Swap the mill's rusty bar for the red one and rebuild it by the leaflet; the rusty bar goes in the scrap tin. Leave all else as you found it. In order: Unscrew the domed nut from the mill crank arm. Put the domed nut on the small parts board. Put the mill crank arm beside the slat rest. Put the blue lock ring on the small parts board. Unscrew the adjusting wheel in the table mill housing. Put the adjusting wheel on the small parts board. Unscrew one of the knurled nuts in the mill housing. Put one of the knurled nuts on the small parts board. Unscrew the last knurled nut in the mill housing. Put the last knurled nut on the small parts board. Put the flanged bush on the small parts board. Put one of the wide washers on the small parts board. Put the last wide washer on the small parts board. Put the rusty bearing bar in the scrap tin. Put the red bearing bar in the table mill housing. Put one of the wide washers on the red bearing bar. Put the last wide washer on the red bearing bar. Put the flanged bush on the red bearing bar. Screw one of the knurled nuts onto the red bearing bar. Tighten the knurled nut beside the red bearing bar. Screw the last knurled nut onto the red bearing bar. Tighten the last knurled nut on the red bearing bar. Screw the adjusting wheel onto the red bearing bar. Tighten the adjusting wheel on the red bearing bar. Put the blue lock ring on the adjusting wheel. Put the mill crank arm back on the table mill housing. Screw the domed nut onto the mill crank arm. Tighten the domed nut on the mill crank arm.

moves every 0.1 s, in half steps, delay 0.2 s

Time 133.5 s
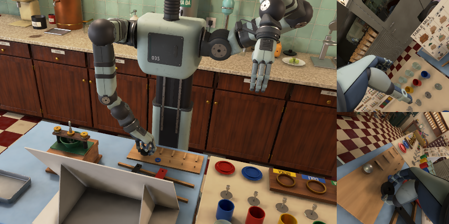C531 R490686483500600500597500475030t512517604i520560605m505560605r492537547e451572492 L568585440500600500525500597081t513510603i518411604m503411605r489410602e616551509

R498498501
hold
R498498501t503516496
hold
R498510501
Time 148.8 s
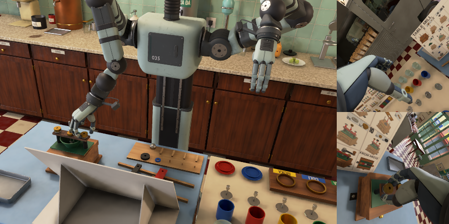C531 R436655467500600500406500466032t513517604i520561605m505562605r492534556e450548503 L568586440500600500525500597081t513510603i518411604m503411605r489410602e616551509

R498500501500610500500
R500500503498610501500
R498500504500608503500
R498500504500608500500e502560475
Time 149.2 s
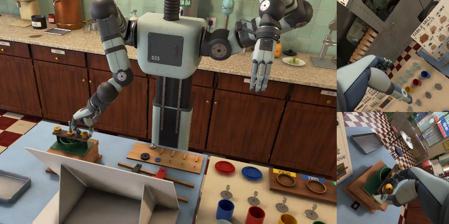C531 R436655467500600500407500538032t513517604i520561605m505562605r492534556e453555499 L567585439500600500525500597081t513510603i518411604m503411605r489410602e616551509

R498500504500608500500e503552482
R498500504500608500500e491544487
R500500503500606500500
R498500504500608500500e433530500
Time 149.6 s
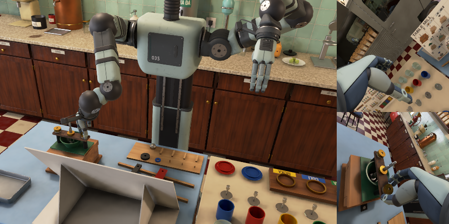C531 R436656467500600500475500597032t513517604i520561605m505562605r492534556e451569493 L567586439500600500525500597081t513510603i518411604m503411605r489410602e616551509

R500502506498608501500e403514513
R498500507500588500500
R497498505499544498500
R500498503499512498500
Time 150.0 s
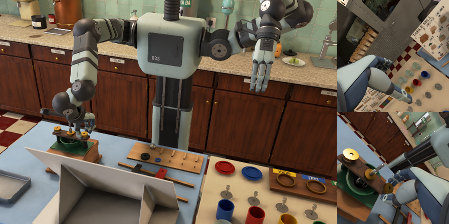C531 R436656467500600501549500587032t513517604i520561605m505562605r492534556e434574495 L567585440500600500525500597081t513510603i518411604m503411605r489410602e616551509

R504498502500500500500
R503498503
hold
Rt499503500i500496500m500497500
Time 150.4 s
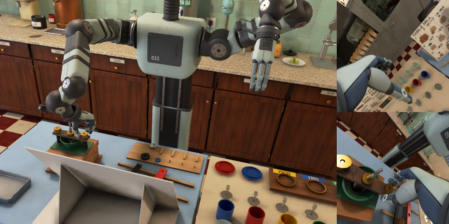C531 R436655466500600500553500585032t513517604i520561605m505562605r492534556e432574496 L568585440500600500525500597081t513510603i518411604m503411605r489410602e616551509

Rt499505500i500495500m500495500
Ri500494500m500495500
Rt500504500i500494500m500495500
Rt500504500i500494500m500495500
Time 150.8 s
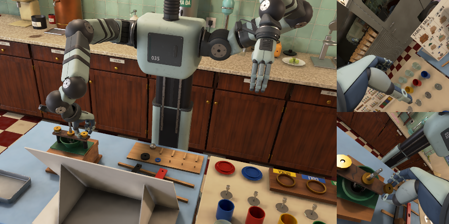C531 R436655467500600500553500585024t512521604i520557605m505558605r492534556e432574496 L567585440500600500525500597081t513510603i518411604m503411605r489410602e616551509

Rt500504500i500499500m500495500
Rt500499500m500495500
Rt500504499i499495499m500498499
Rt501509498i499492498m500496498r500500498
Rt501513496i499491497m500495497
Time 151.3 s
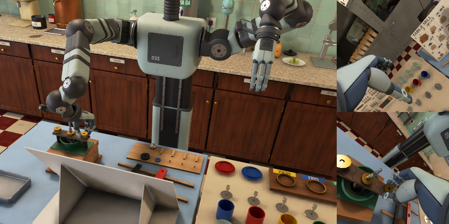C531 R436655467500600500553500585020t512522605i520555606m505554606r492534556e432574496 L567585440500600500525500597081t513510603i518411604m503411605r489410602e616551509

R498500504500480500500t501513496r500500497
R498500504500436500500
R500498503500402500500i498492498m500495498r500500498
R500496503500392500500t502512497r500500498
R497498503499390498500i498491498r500500498
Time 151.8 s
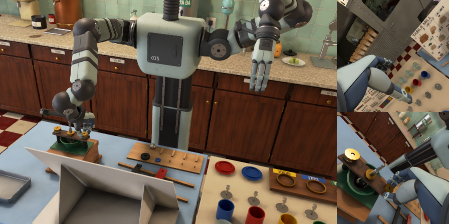C531 R436656467500600500524500597018t512524604i521554605m505554605r492534553e439572494 L567585440500600500525500597081t513510603i518411604m503411605r489410602e616551509

R497498503500390497500t501514496i499489497m500494497r500500498
R497496503500390500500i499489497r500500498
R497498503499392498500r500500498
R498498501499392498500m500494498r500500498e508456522
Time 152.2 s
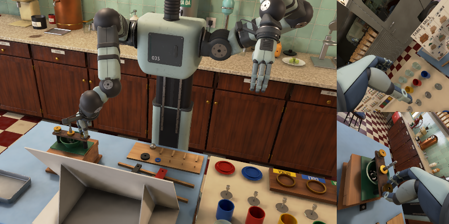C531 R436656467500600500444500583018t513524604i520554606m505554605r492534550e456563495 L568585440500600500525500597081t513510603i518411604m503411605r489410602e616551509

R498498501500392500500e485460519
R498498501500390500500
R500498503499390498500t502515496r500501499
R501498502500390497500
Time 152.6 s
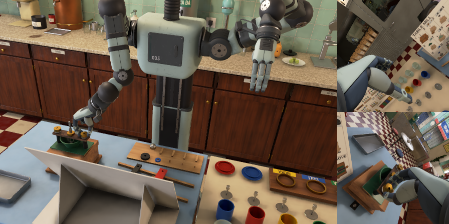C531 R436656467500600500401500515018t512523604i521554606m505553605r492534548e459553500 L567585440500600500525500597081t513510603i518411604m503411605r489410602e616551509

R501498502500392497500
R503498503499396498500
R503500503499406498500r499501499
R503500503500416497500
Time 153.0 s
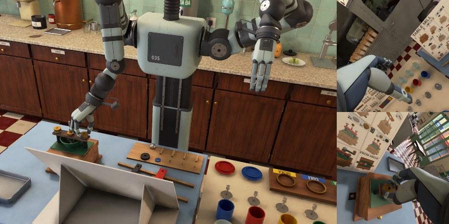C531 R436655467500600501422500437017t513524604i521554606m505554605r492535548e455544505 L567585440500600500525500597081t513510603i518411604m503411605r489410602e616551509

R504500505500420497500
R504500505500420497500
R505500503500420497500
R505500503500414497500
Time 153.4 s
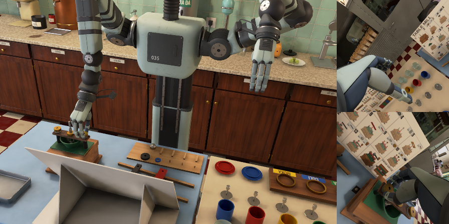C531 R435655467499600500475500403017t512524604i521555606m505554605r491536547e436541512 L567585439500600500525500597081t513510603i518411604m503411605r489410602e616551509

R505500503500404497500
R505500503500396497500
R505500503500390497500t505514496m500493497
R505500503500388497500
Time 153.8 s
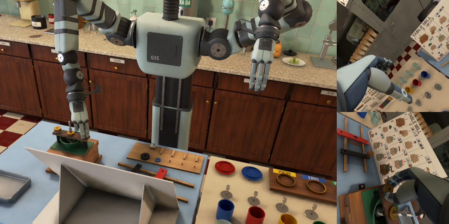C531 R435655467499600500541500409018t511524604i521554606m505554605r491536547e417545520 L567585440500600500525500597081t513510603i518411604m503411605r489410602e616551509

R504500505502388499500
R504500505502388499500
R504500505502388499500
R502498506503388500500
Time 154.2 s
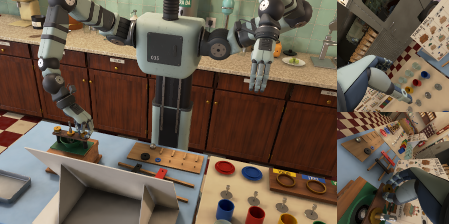C531 R435655466499600499595500469018t513522605i520553606m505552605r491536547e415552516 L567585439500600500525500597081t513510603i518411604m503411605r489410602e616551509

R501498504503388500500t502517495i498492497m500497499
R500500506503388500500
R500500506500388500500
R498498504501388502500
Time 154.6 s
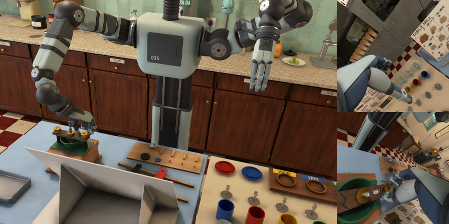C531 R436655466500600499587500549018t514522605i520553606m505552604r491536547e423561504 L567585439500600500525500597081t513510603i518411604m503411605r489410602e616551509

R498498504501390502500
R500498503501422502500
R500498503501466502500t500516495i499490497
hold
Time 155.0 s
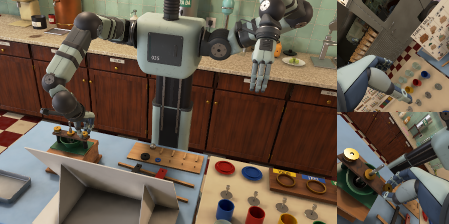C531 R436655467500600500525500597018t515523604i520554606m505552605r491536547e440567495 L567585440500600500525500597081t513510603i518411604m503411605r489410602e616551509

Rt498515495
Rt498514496i499491498
R498498504500502500500t500506498i499496499m500498499
R498498504500504500500t501500500i500501500m500499500
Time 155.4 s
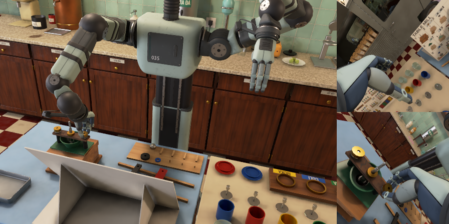C531 R436655467500600500517500598018t514523604i521554606m505553605r491536547e444568494 L567585440500600500525500597081t513510603i518411604m503411605r489410602e616551509

R498498504500504500500t502499500m500501500
R500498503500504500500i500501500
R500498503500506500500t501500500i500501500m500501500
R498500504500506500500t500499500i500502500m500502500
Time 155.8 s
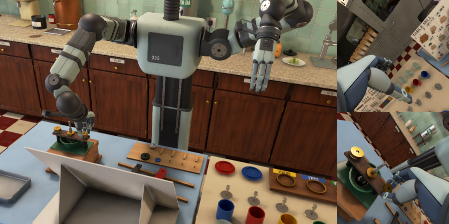C531 R436655467500600500520500598021t514521605i521555606m505554605r491536547e443568494 L568585440500600500525500597081t513510603i518411604m503411605r489410602e616551509

R498500504500536500500t500495500i500506500m500506500r500499501
R498500504498578501500t499494500m500507500r500499504
R497500503498602501500t498494500i499504500r500500505
R498500504500608500500t498499500r500500506
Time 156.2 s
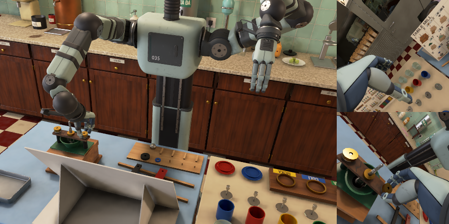C531 R436655466500600500549500587029t514518605i521560606m505559605r491535548e435567497 L568586439499600500525500597081t513510603i518411604m503411605r489410602e616551509

R500498506500610500500t499501500r501499505
R501498504500610500500
R503498503500608500500
R501498502500608500500r500500501
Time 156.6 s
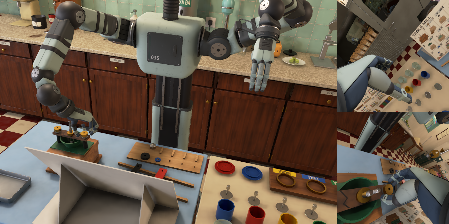C531 R436655467500600500594500533033t513516605i520562606m505561605r491534554e424562504 L567585440500600500525500597081t513510603i518411604m503411605r489410602e616551509

R498498501498608501500
R498498501498608501500e477464547
R500498503498608501500
R500498503500608500500
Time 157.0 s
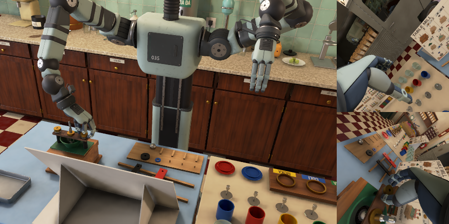C531 R436655467500600501588500453032t513517605i520562606m505561605r492534555e416552514 L567585440500600500525500597081t513510603i518411604m503411605r489410602e616551509

R500498500500608500500
R500500500500606503500e548474485
R500500500500596503500e547484478
R500498500500586503500e556490470
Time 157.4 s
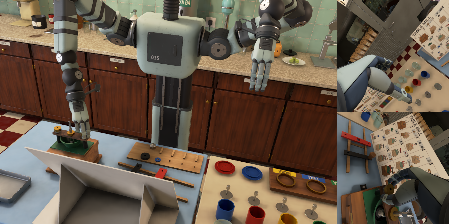C531 R436655467501600501526501403032t513517605i520562606m505561605r492534555e417545520 L567585440500600500525500597081t513510603i518411604m503411605r489410602e616551509

R498498501498580501500
R498498501498578501500
R500500500501580502500e583512459
R499500498501584502500
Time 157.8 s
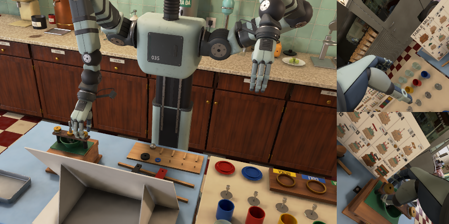C531 R436655467500600500463500407032t513517605i520562606m505561605r492534555e430542514 L567585440500600500525500597081t513510603i518411604m503411605r489410602e616551509

R497500500500594503500
R497500500500604503500e560534466
R498500501498610501500
R498500501500610500500
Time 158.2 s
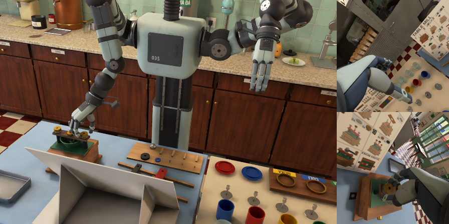C531 R436655467500600500413500450032t513517605i520562606m505561605r492534555e447545506 L567585440500600500525500597081t513510603i518411604m503411605r489410602e616551509

R498500501501610502500
R498500501501610502500
R498500501498608501500
R498500504498608501500
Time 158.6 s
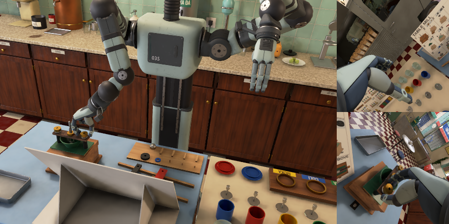C531 R436655467500600500405500532032t513517605i520562606m505561605r492534555e453555499 L567585440500600500525500597081t513510603i518411604m503411605r489410602e616551509

R497500505500608500500e506552479
R498500504500608500500
R500498503500608500500e472544490
R500500506500608500500e445528498
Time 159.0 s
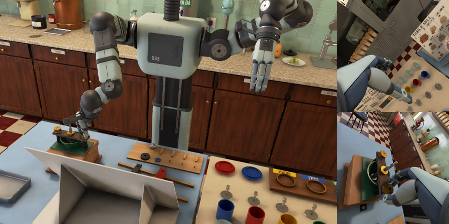C531 R436655466500600500469500595032t513517605i520562606m505561605r492534555e452569493 L567585440500600500525500597081t513510603i518411604m503411605r489410602e616551509

R498500507500608500500e417516509
R498502507500598500500e400514519
R498498504500558500500
R498498504500518500500
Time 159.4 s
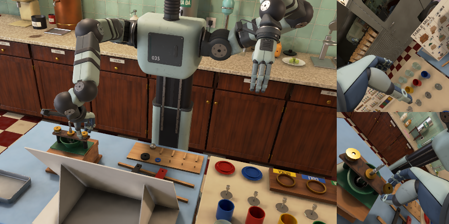C531 R436655467500600500539500592032t513517605i520562606m505561605r492534555e440572494 L568586439500600500525500597081t513510603i518411604m503411605r489410602e616551509

hold
hold
hold
Rt500501500i500498499
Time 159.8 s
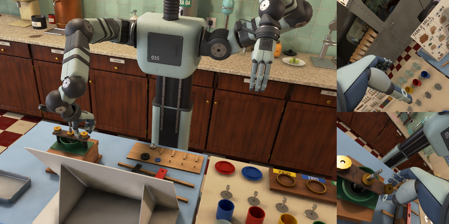C531 R436655467500600501553500585032t513517605i520562606m505561605r492534555e432573496 L568585440500600500525500597081t513510603i518411604m503411605r489410602e616551509

Rt500504500i500494499m500496500
Rt500506500i500494500m500495500
hold
Rt500505500i500496500m500495500
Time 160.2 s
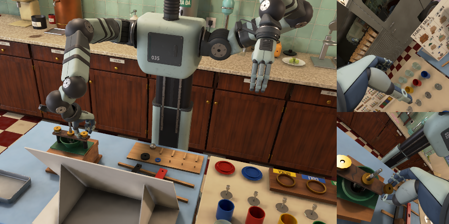C531 R436655467500600501553500585028t513519605i520558605m505560605r492534555e432573496 L567585440500600500525500597081t513510603i518411604m503411605r489410602e616551509

Rt500505500i500494500m500495500
Rt499500500i500499500m500495500
Rt500504499i500497499m500499499
Rt500510497i499495498m500497498r500500498
Rt501517495i499492497m500494497
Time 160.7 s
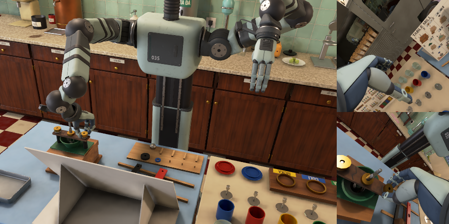C531 R436655467500600501553500585020t513522605i520554606m505555606r492534555e432573496 L567585440500600500525500597081t513510603i518411604m503411605r489410602e616551509

Rr500500497
R501498504499472498500t501516495i499491497m500492497
R501498504499426498500r500500498
R500498503500398500500r500500498
R500496503500392500500i498492498r500500498
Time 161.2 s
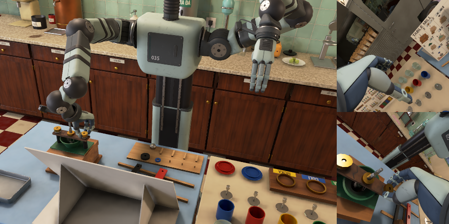C531 R436655467500600500546500589018t513524604i520554605m506555605r492534552e434572495 L567585440500600500525500597081t513510603i518411604m503411605r489410602e616551509

R500496503500392500500
R497496503500390500500r500500498
R497496503499390498500
R500498503499392498500e535452525
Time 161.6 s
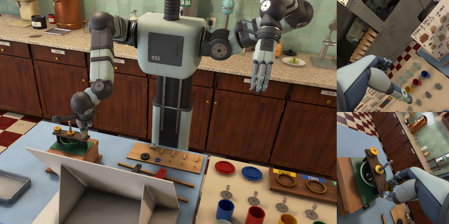C531 R436655467500600500469500595018t514524604i520554605m506555605r492534550e453565494 L568586439500600500525500597081t513510603i518411604m503411605r489410602e616551509

R500498503499392498500r500501498e503458521
R500498503502390499500e483460520
R500498503500390500500
R500498503499390498500
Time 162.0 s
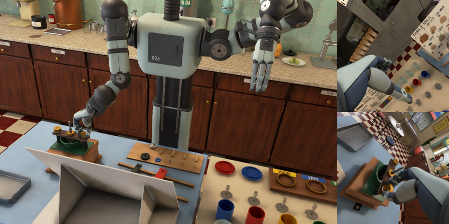C531 R436655467500600500409500541018t514524604i520554605m506555605r492534549e460555499 L568585440500600500525500597081t513510603i518411604m503411605r489410602e616551509

R500496503499392498500t500515495r500501499
R501498504500392497500
R501498504500398497500
R501498504499410498500
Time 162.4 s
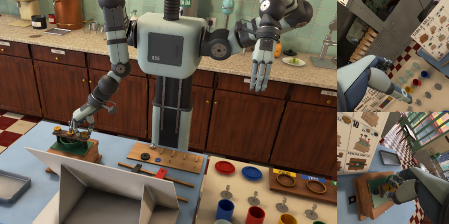C531 R436655467499600501413500450018t514524604i520554606m506555605r492536547e455544506 L567585440500600500525500597081t513510603i518411604m503411605r489410602e616551509

R501498504499418498500
R503498503500420497500
R503498503500420497500
R503498503499418496500
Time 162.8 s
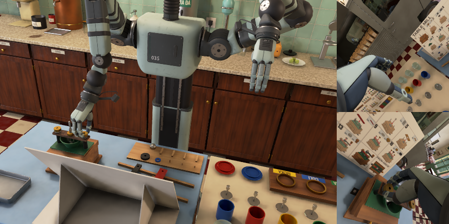C531 R436655467499600500457500410018t514525604i520555606m506555605r492536546e441541510 L567585439500600500525500597081t513510603i518411604m503411605r489410602e616551509

R503498503500412497500
R504498502500402497500
R504498502500396497500
R504498502499392498500
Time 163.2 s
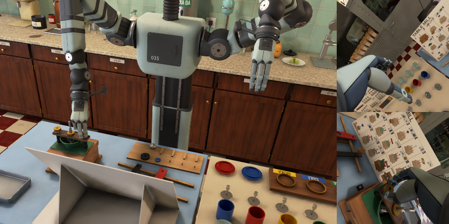C531 R435655467499600500518500402018t513525604i520554606m506555605r492536546e420544519 L567585440500600500525500597081t513510603i518411604m503411605r489410602e616551509

R504498502499388498500
R503498503499388498500
R501498502500390500500
R501498502500390500500
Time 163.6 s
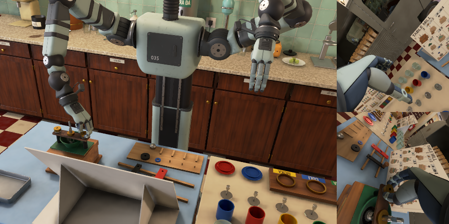C531 R435655467500600500589500454018t512523604i519552605m506554605r492536546e415552515 L567585440500600500525500597081t513510603i518411604m503411605r489410602e616551509

R503498503500388500500
R503498503500388500500
R503498500500390500500
R501498502500390500500
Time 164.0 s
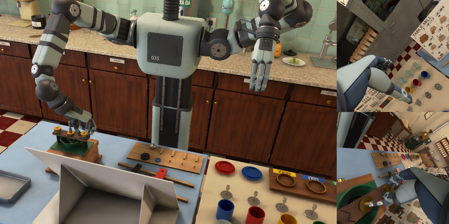C531 R435655467500600499594500535018t513523604i520552605m506554605r492536546e423562504 L567585439500600500525500597081t513510603i518411604m503411605r489410602e616551509

R501498502500390500500
R501496502498396501500
R504496502498432501500
hold
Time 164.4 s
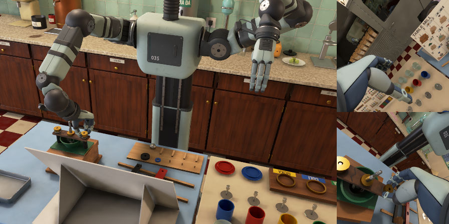C531 R435655467501600500537500593018t514523604i520553605m506554605r492536546e440567495 L567585440500600500525500597081t513510603i518411604m503411605r489410602e616551509

R501498502500496500500
hold
hold
R503496503498504501500t498513496i499494498m499495498
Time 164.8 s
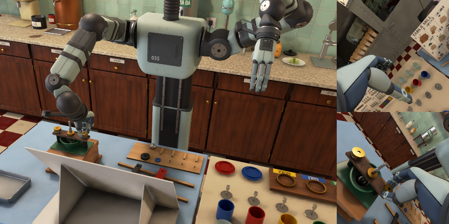C531 R436655467501600500517499599018t515523604i520553605m506553605r492536546e444568494 L567585439500600500525500597081t513510603i518411604m503411605r489410602e616551509

R503496503498506501500t499505499i500498499m500498499
Rt500499500i500501500m500501500
R500498503500506500500
R500498503500506500500t500499500i500501500m500501500
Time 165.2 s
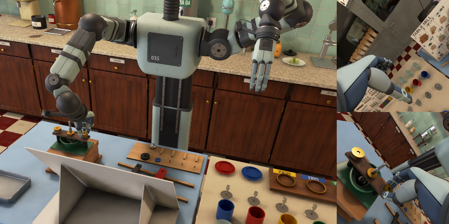C531 R436655467500600500519500598018t515523604i520554605m505554605r492536546e444568494 L567585439500600500525500597081t513510603i518411604m503411605r489410602e616551509

R500498503500512500500
R500500503498548501500t500498500i500503500m500503500
R500500503498588501500t499495500i499507500m500506500r500499502
R498500504500606500500t498494500i499508500r500498505
